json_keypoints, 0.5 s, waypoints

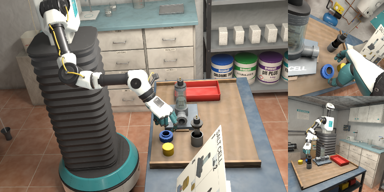R 469 -600 87, 1 -1 -100, 81 -59 1, 66, tips 15 6 125, 24 88 125, 6 88 126, -10 40 66, -22 40 59. Base. Camera 439 -1656 949, -3 83 -56, 99 -2 -10
{"arm": {"points": [467.9, -598.8, 206.5, 433.6, -574.4, 86.2, 503.5, -624.9, 86.9], "thumb": [14.8, 6.3, 124.5], "index": [24.0, 87.7, 125.3], "middle": [6.2, 87.5, 125.8], "ring": [-9.7, 40.0, 65.9], "little": [-21.8, 39.7, 59.3]}, "base": [0.0, 0.0, 0.000]}

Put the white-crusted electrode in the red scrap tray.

{"arm": {"points": [468.1, -598.8, 213.5, 433.7, -574.0, 93.3, 503.6, -624.5, 93.7], "thumb": [14.8, 5.3, 124.5], "index": [23.0, 88.7, 125.3], "middle": [6.2, 85.5, 124.8], "ring": [-9.7, 39.8, 65.9], "little": [-20.8, 38.7, 59.9]}, "base": [0.0, 0.2, 0.000]}
